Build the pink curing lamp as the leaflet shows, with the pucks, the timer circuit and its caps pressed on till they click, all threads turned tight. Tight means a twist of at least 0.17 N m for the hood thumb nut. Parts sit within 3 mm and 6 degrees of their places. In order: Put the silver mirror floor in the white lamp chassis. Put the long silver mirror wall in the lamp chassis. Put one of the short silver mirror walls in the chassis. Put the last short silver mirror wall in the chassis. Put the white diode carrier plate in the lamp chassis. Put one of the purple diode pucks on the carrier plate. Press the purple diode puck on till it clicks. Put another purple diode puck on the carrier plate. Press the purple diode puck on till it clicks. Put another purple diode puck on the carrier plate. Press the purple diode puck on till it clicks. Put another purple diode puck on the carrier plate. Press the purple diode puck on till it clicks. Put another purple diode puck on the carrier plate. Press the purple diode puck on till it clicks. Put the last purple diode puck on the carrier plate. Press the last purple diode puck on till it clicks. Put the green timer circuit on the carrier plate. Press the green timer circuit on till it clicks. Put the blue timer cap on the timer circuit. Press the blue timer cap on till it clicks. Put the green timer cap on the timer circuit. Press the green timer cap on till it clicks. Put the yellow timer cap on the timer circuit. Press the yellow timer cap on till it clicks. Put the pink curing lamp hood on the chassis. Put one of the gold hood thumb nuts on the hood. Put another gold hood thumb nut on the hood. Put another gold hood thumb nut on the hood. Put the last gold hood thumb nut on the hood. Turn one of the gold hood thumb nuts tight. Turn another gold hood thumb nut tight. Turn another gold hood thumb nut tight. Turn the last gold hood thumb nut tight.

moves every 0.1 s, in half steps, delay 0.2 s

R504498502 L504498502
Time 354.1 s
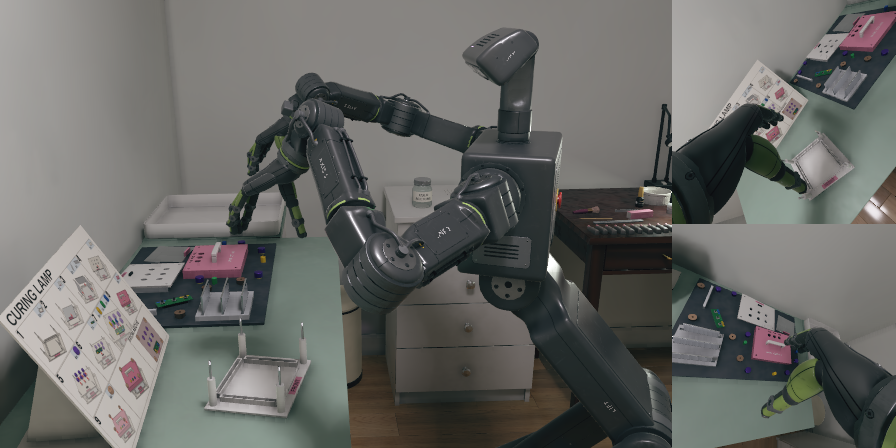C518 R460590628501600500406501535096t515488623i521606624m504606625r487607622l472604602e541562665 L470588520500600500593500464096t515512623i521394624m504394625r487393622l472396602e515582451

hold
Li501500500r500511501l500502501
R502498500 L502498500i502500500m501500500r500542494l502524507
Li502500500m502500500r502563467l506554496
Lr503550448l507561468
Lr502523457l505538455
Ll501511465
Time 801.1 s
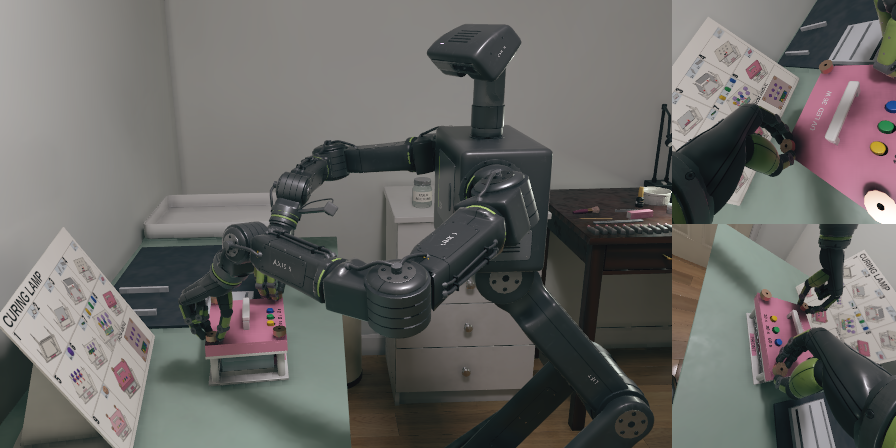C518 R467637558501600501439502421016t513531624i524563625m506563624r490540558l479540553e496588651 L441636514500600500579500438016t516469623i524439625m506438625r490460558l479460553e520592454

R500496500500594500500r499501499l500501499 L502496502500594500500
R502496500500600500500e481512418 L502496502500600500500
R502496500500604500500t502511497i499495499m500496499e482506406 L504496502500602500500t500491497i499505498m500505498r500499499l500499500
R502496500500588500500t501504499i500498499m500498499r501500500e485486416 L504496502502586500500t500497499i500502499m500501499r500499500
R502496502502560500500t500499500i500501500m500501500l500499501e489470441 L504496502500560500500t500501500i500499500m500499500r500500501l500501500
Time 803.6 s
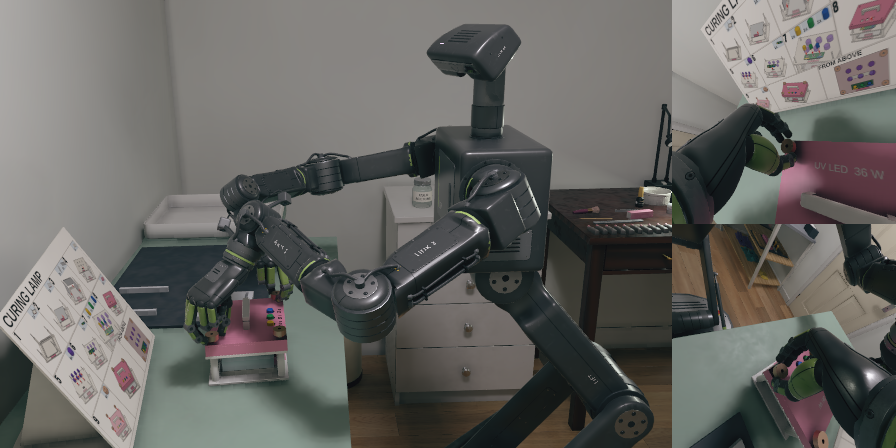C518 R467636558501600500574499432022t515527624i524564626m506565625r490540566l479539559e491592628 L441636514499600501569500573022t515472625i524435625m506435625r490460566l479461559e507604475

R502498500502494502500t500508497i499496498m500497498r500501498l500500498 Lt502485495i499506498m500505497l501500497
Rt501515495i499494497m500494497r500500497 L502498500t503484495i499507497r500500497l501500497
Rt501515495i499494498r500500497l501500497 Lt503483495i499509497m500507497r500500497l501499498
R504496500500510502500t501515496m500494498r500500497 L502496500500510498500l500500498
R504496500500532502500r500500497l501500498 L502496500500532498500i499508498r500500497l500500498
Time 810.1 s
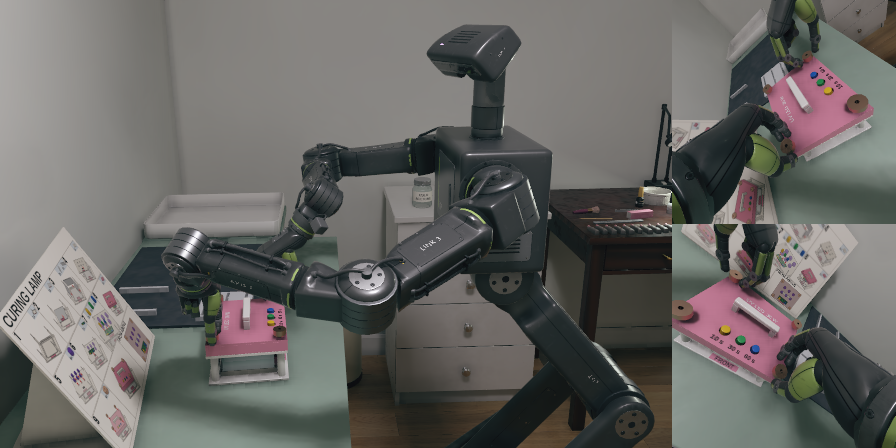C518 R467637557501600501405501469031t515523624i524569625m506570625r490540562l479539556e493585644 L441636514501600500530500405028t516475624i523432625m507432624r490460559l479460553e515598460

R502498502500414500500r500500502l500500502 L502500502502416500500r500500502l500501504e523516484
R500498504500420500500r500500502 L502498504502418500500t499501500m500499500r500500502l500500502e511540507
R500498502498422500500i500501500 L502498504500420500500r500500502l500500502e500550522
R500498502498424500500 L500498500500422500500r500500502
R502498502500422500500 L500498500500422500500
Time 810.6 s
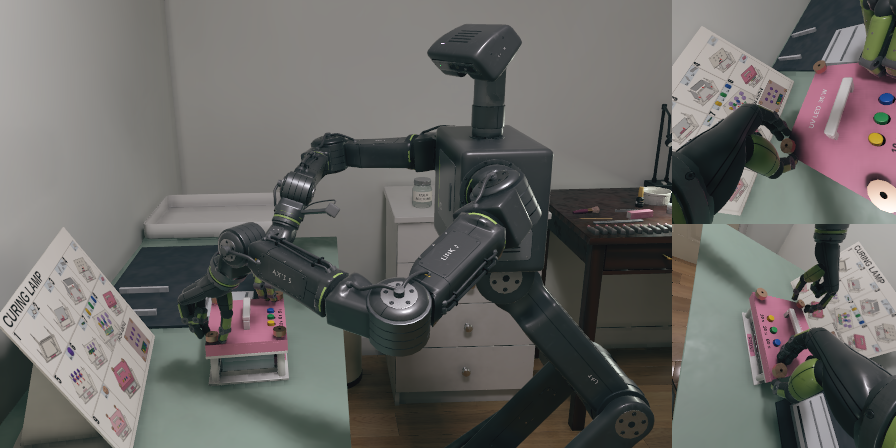C518 R467637558501600502458502409032t515523624i524570625m507570625r490540566l478539559e495583652 L441635514500600501590501457031t515476624i523430625m507430625r490460564l479461558e521605457

R502498502500418500500e492554457 L500498500498416500500r500499501
R504500500500412500500t500503500i500498500m500497500 L502498502498412500500t500496500i500502500m500503500
R504502502500404500500t500505500i500492500m500495500 L502498502500404500500t500495500i500503500m500505500e452504562
R504498502500396502500i500497500m500495500 L502498500500396500500i500503500
R504498500500408502500t500504500i500496500m500495500 L502496500498410500500t500496500i500503500m500505500
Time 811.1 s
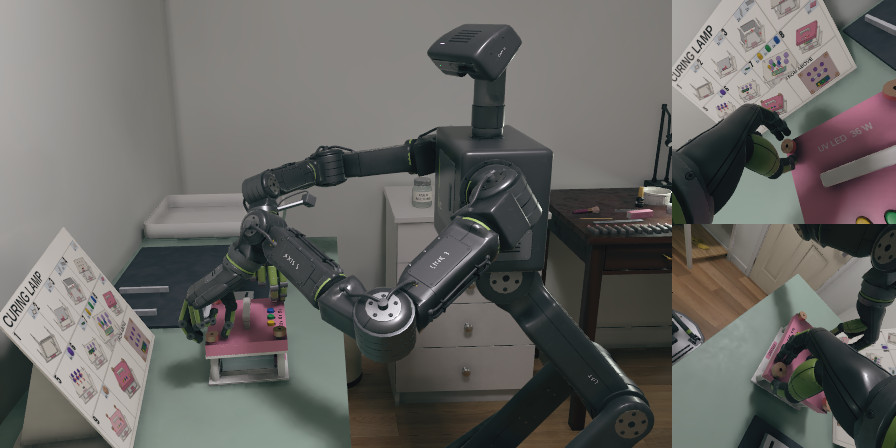C518 R467637558502600501535501406030t515524624i524569625m507569625r490540566l478539559e493591640 L441636514499600501594500534029t515475624i523431625m507431625r490460565l478461560e513608468

R504498500500432500500t500504500i500497500m500496500 L504498502498432498500t500501500i500503500m500504500e463490555
R502498502500462500500t500504500 L504498500498460498500i500503500
R502498500500486502500t500505499i499500500m500499499 Li500503500m500499500
Rt500511497i499498499m500496498r500500497l501500498 Lt500495499i500499500m500501499
Rt500516495i499495498m499493497 L502498502500500500500t501490498i500501500m499504499r500500498l501500498
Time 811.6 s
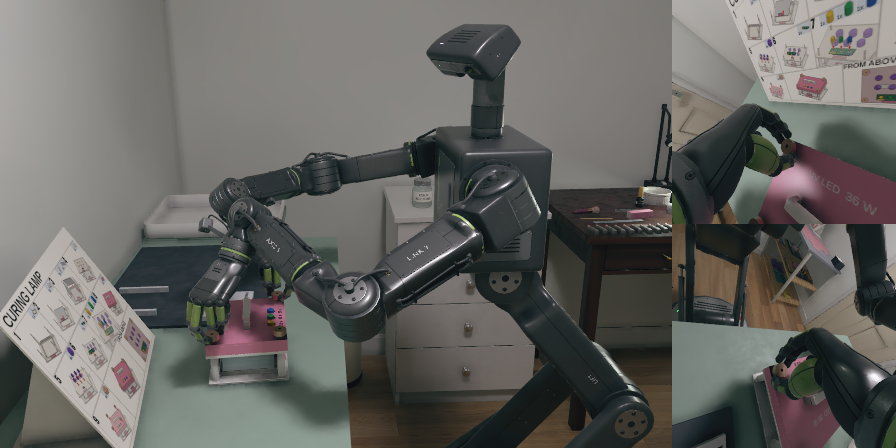C518 R467637558502600500583499445019t516529625i524563625m506563625r490540566l478539559e490590625 L441636514500600500556500583022t515473624i523436625m507437625r490460566l478461560e506607480

R504498500500500500500r500500497l501500497 L502498502t501485497i500504499m499507498r500500497
Rt500516495i499494499m499491497r500500497 L502498500500502500500t501488497l501499497
R502496500500518500500r500500497l501500497 L502498500500518500500t502487497i499505499m500506498r500500497
R502496500500544500500m500492497r500500497 L502498500500542500500t502486496i499506498m500507497r500500497l501500498e517492461
R500498500500572500500t499515495r500500497l500500498 L500498500500572500500m500506498l500500498
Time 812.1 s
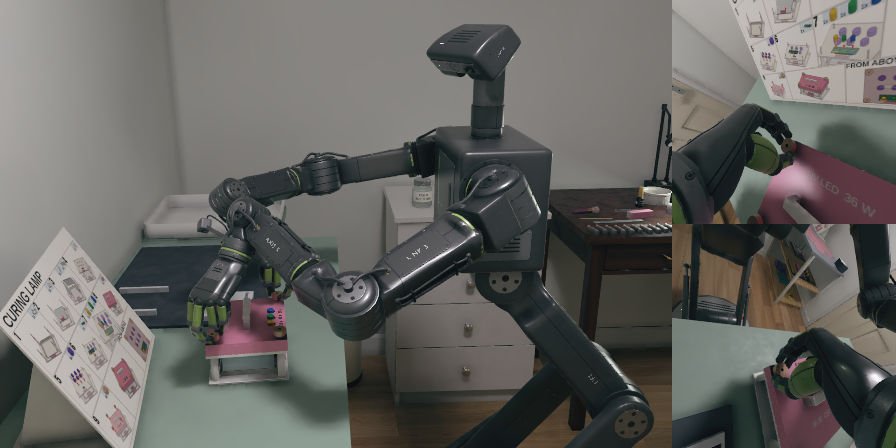C518 R467637558501600501583499444016t516531624i523562625m506562625r490540562l479539556e490591627 L441636514500600500557500582017t515469624i524436625m506439625r490460563l479460557e507608479

R500498500500596500500r500501497l500500498 L500498500502596500500t500488496r500500497l500500498
R500496502500602502500e520500588 L502498500502600500500t500486496l500500498
R498496502498596502500l500501498 L502498502500596500500t500485495i499507498m500507497r500499497l500499498
R498496500498590500500e514480551 L502498502500590500500t500485495m500508497l500499498
R500496500498586498500r499501499 L502498502502586500500r499499498l500499498e527478462
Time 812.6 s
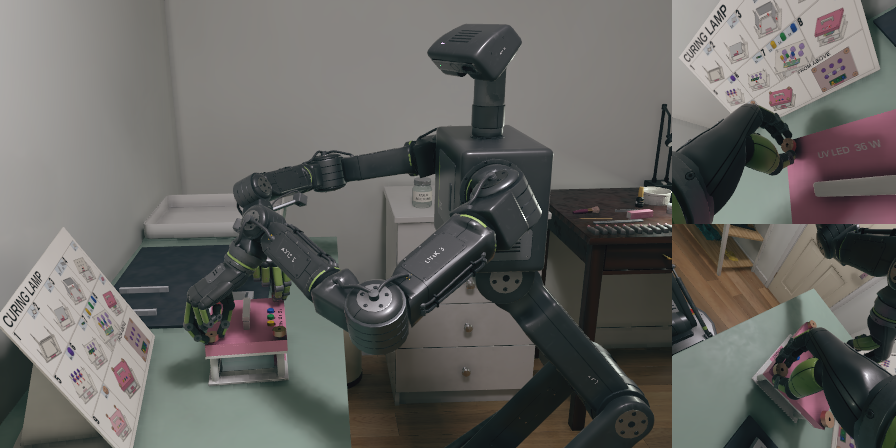C518 R468637558501600502520501402016t515531624i523562625m506563625r491541558l479539553e495592647 L441636514500600500598500519016t516468624i524436625m506439625r491460559l479460554e517604461

R500496500498584500500e506490521 L502498502502584500500t499490497i499505499m500505498r499499499
R500496500500582500500r499501499l500501499 L502498504502582500500t499489497i499506499m500506498l500499499
R500496502500584500500 L504496504500584500500t500487496i499507498m500507497r500498499
R500496502500586500500 L504498504500586500500t501485495m500508497
R500496502498592500500t501516495r500502499l500501500 L504498502500590500500i499507498
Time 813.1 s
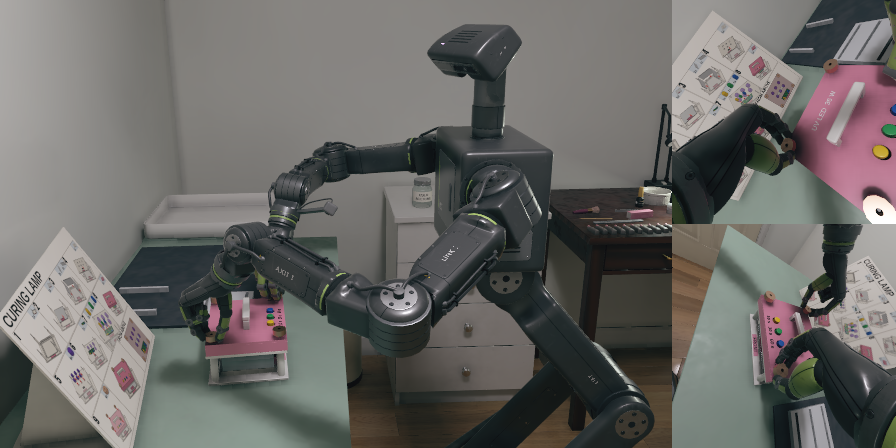C518 R467637558501600501444502417016t515531624i523561625m506563625r490542556l478541551e496589651 L441636514500600501582500443017t515469624i524436625m506439625r490458556l478459551e521600456

R500496502498596500500 L504496504500596500500
R502496502500602500500 L506498505500602500500
R502496502500606500500t501513496i500496498m500493497e482508406 L506498505502606500500t500487496i499506498m500507497e433466577
R504496502500590500500t501506499i500498500m500497499e485490416 L506496503502592500500t500494499i500502500m500503499
R504496502500566498500t500499500i500501500m500501500e488470435 L506496503500568502500t500501500i500499500m500499500
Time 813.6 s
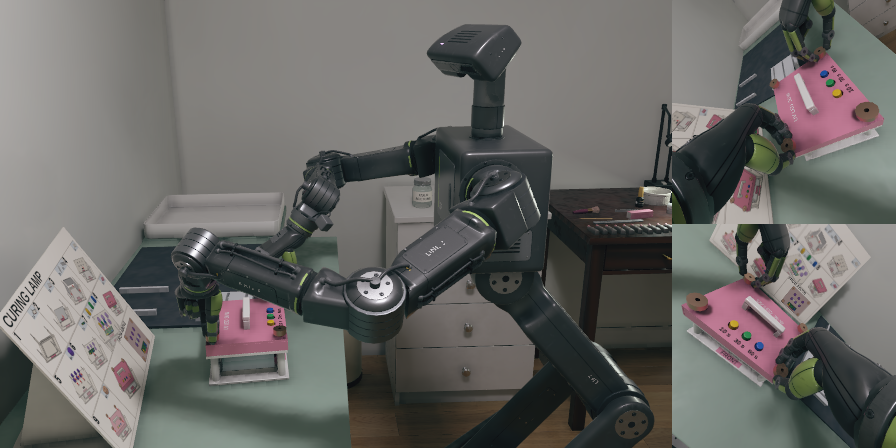C518 R467637558501600500400501494016t514531624i523561625m506563625r490543556l478542551e492593634 L441636514501600501506501400016t515469624i524437625m506439625r490457556l478458551e508596470

R504496502502522498500t500497500i499503500m500502500e492464477 L506496503498520502500t500502500i500497500m500497500
R504498502502472500500t500495500i499505500m500504500e498472522 L504496502498472500500t500504500i500495500m500495500
R504498502500430500500t501493500i500507500m500506499r500500503l501498502 L502498500498432500500t500505500i500495500m500491500r500502504l500502502
R502498502500404500500t501496500m500505500r500498506l500499503e512482589 L502500500498404500500i500496500r500501503l501503503
R502498502500398500500r500496505l501498506 L502498500500396500500m500496500r500502507l501502505
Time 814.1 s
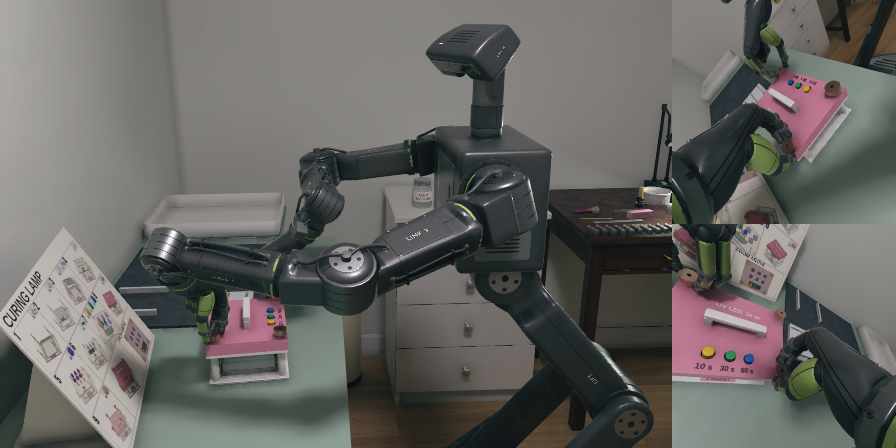C518 R467637558500600501401500514024t514527624i523565625m506567625r490543556l478542551e490586633 L441636514500600501485501401024t515473624i524433625m506435625r490457556l478458551e507596470

R502498502500400500500r500498505l500499504 L500496502500400502500
R500498502498406502500r500501503 L500498502500408502500r500500504
R500496502498414502500r500501503l500500502 L502498504502416502500r500500502l500500502
R500498502500420500500r500500502 L502498504502420500500r500500502e516530495
R500498502498422500500l501500502 L502498502500422500500l500500502e505550516
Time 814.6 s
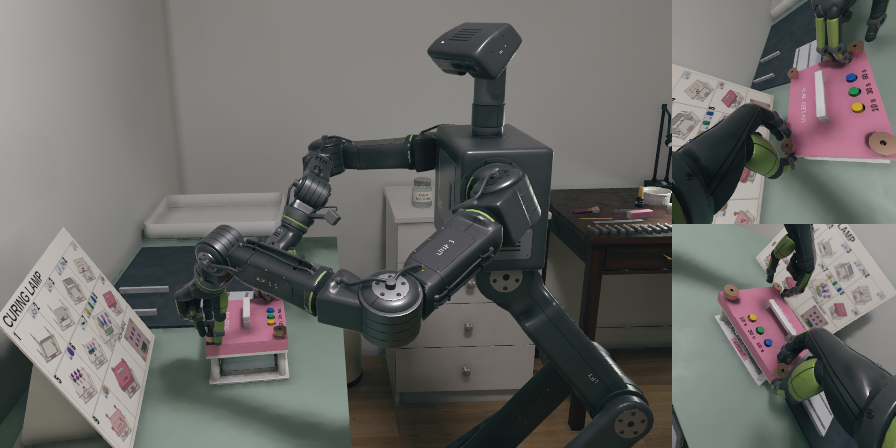C518 R467637558501600501428502431032t515524624i523570625m506571625r490541563l478540557e495583651 L441636514500600500569500427032t515477624i524430625m506429625r490459564l479461557e521598455

R500498502498424500500r500499501 L502498500500422500500r500500502l500500502
R500496502498424502500 L500496500500422500500e486524527
R502498502500420500500r500500501e493538469 L500498502500418500500
R502500502500414500500e490554451 L502498502500414500500
R504500500500408500500t500504500i500497500m500495500 L502498500498408500500t500495500i500504500m500504500e455504554
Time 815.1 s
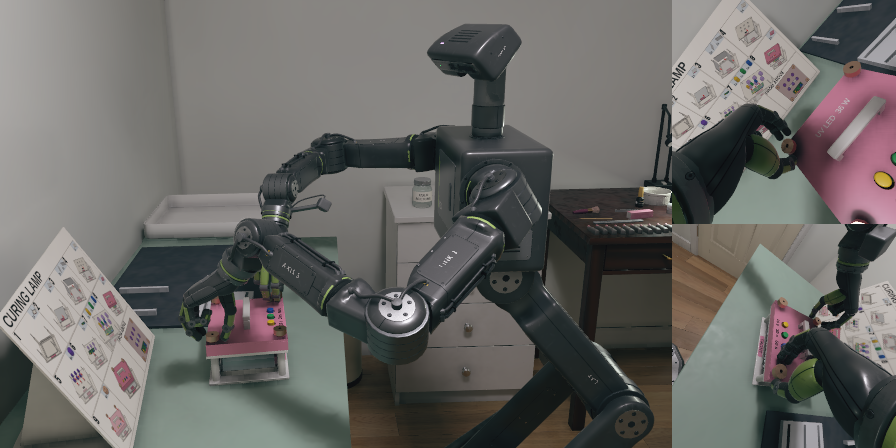C518 R467637558501600501493501400032t515524624i523570625m506571625r490540565l479540559e495586649 L441636514500600501600500493032t515477624i524430625m506429625r490459566l478461559e519607461

R504500500500400500500 L502498500498400498500
R504498500500400502500i500497501m500495500 L502496500498402498500t500495500i500504500m500504500
R504498502500418502500t500499501i500497501m500495500 L504498502498420500500t500499500i500504500m500504500e458498567
R504498500500454502500t500499500i500496500 L504498502498454500500t501501500i500504500m500504500e473484534
R504498500500504500500t500504499i500498499m500498499 L502496500500504498500t501496499i499500500m501500500
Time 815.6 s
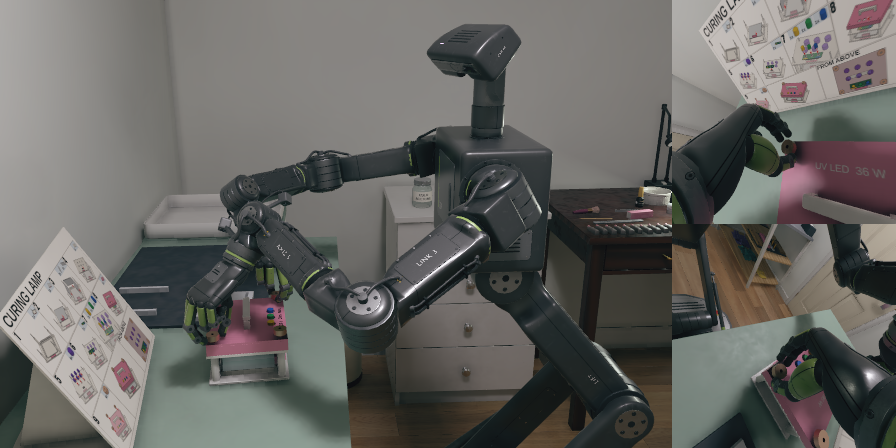C518 R467637558501600500573499432025t515526624i523567626m506565625r490540566l479540559e490590629 L441636514499600501570500572024t514473625i524434625m506434625r490459566l478461559e508609478

R502498502502550500500t501511497i500496498m500496498r500500498l500500499 L502496500500548498500t501490498i499501499m500501499r500500498l501500498
R500498504502584502500t501517496i500494498m500494497r500500497l500500497 L504498502500582500500t501483496i499505499m500505498r500500497l501500497e538490433
R502496502500600502500t503518495i499493498m500494497r500500497 L504498500500600500500t501481494i500507498m500507497
R502496500498600500500t503515496m500493497r500500497e519492580 L502498498500600500500t501483495m500506498r500500497l501500497
R502496500498596500500i499493498r500500497l501501498 L500498498500596500500t500484495i499507498m500506498r500500497
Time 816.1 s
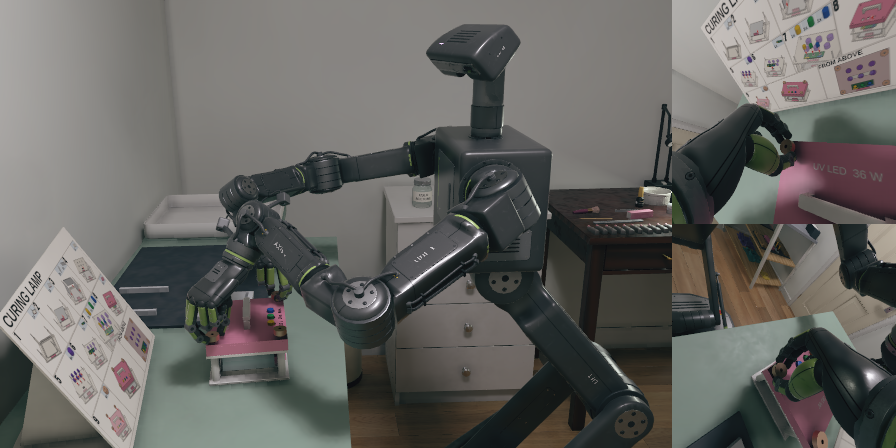C518 R467637558501600502547501412017t513530623i524563624m506562624r490540564l479540557e493592641 L441636514500600501589500546018t516470624i523437625m506437624r490459564l479461557e514606466

R502494500498588500500l501501498 L500496498500590500500l500500498
R502496500498582500500r500500497l501501498 L500496500502584500500r500500497l500500498e521476468
R502496500498580502500l500500498e505494514 L500496500502580500500t498485495l500500498
R502494500498582502500r500501497l500500498 L500496500502582502500
R502494500498584500500 L500496500502584502500r499499497l500499498
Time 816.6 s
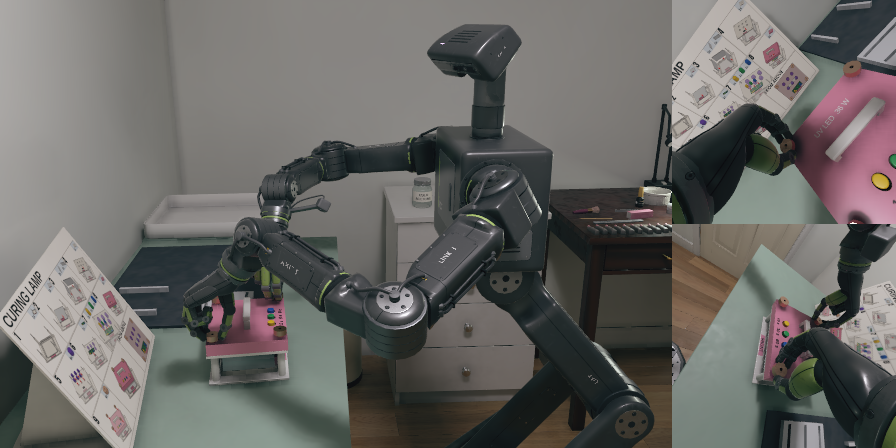C518 R467637558501600501465502406016t514530624i524562624m507561624r490540560l479541554e496588653 L441636514501600500593499464017t517469624i524438625m506437624r491459560l479461554e521601456

R502496500500588500500r500501498l500501498 L500496500502588500500
R500496500500592500500 L500496502500594500500
R500494500498598500500 L500496502500598500500
R502496500500604500500r499501499e480508410 L502498502502604500500r500499499l500499500
R502496500500602500500t502510498i499496499m500496499 L504496504502602500500t498490498i499504499m500504499e431464580
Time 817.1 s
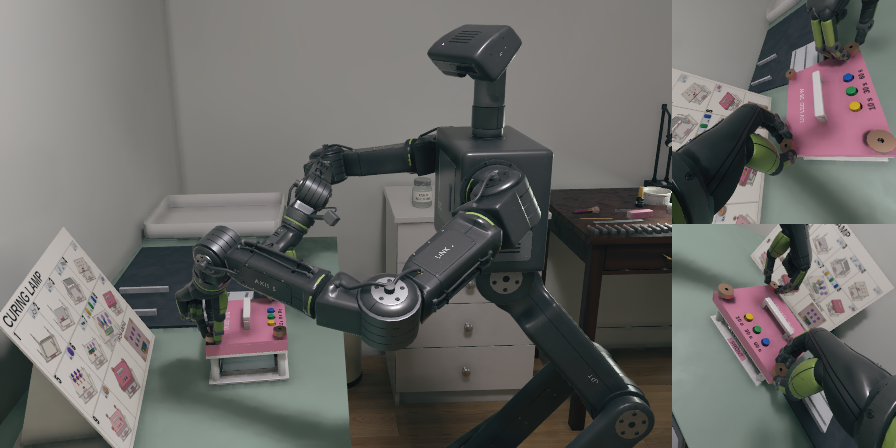C518 R467637558501600500407501463016t514530624i524562624m507561624r490541557l478541551e493591642 L441636514500600500537500407017t517469624i524437625m506437624r490459557l479460552e513599463

R502496500500582500500t501502500i500499500m500499500r500500501e487484419 L504496504502584500500t500498500i500501500m500501500r500500499l501500500
R502496500502550500500t501499500i500502500m500501500r501499501e490470449 L504496504500552500500t500501500i500498500m500498500r500501500l500501500
R502496500502502500500t501497500i500504500m500503500 L504496504500504500500t500503500i500496500m500496500
R502496500502456500500t501496500i500506500m500507500r500500501l500499501 L504498502500456500500t499505499i500494500m500494500r500500501l500501501
R502498502502420500500t502496499i500506500m500508500r500499502l500499504e508484575 L502498502498420500500t498505499i500495500r500501502
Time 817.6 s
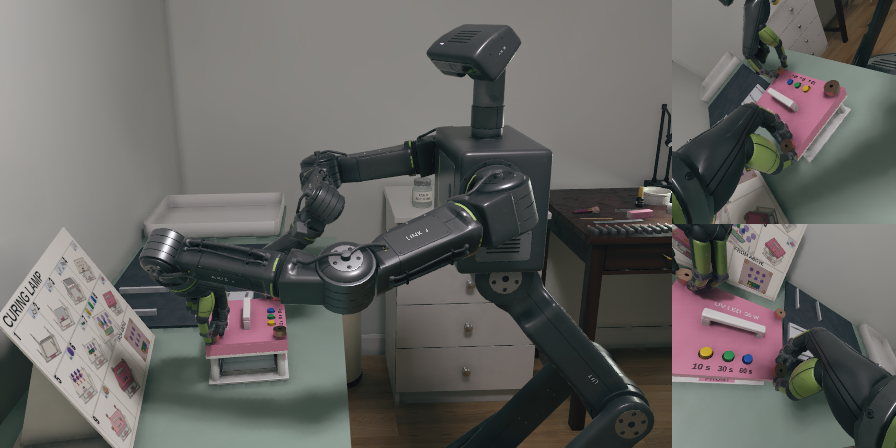C518 R467637558500600500405500530020t513527624i524563625m507562625r490541557l478542551e490588627 L441636514500600501469501405020t518471625i524436625m506436625r490459557l478460551e503593476

R502498502500400500500t501497500i500504501r499501504l500499503 L502496502498400500500t498504500r500501506l501501505
R504498502500398500500t501499500r500499504l501499505e518486588 L502496502500398500500i500498500m500499500r500501505
R504498504500402500500i500501501m500501501l501499504 L502498502502402502500e551500442
R502498502500410500500i500501500r500500502l501499504e515476554 L502498502502410502500m500499500r500500502l500500502
R500498502500416500500r500500502l500500502 L502496504502418500500r500500502e523518486
